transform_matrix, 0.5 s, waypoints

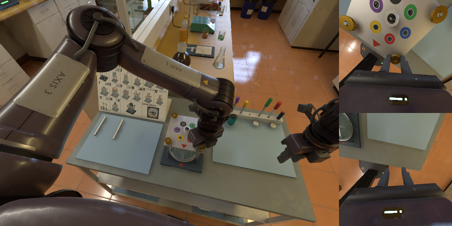R 431 -281 271, 0 0 -100, 36 -93 0, 34. L 434 -14 194, 0 0 -100, 64 -77 0, 26. Base. Camera 129 20 749, 60 19 -78, 29 -96 0
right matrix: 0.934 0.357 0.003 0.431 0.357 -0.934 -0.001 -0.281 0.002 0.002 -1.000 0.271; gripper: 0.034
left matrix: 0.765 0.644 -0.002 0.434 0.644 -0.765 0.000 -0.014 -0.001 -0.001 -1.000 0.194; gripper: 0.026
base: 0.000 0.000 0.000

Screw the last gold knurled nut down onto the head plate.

right matrix: 0.934 0.357 0.003 0.431 0.357 -0.934 -0.002 -0.280 0.002 0.003 -1.000 0.271
left matrix: 0.888 -0.459 0.003 0.433 -0.459 -0.888 0.002 -0.014 0.002 -0.003 -1.000 0.193; gripper: 0.000
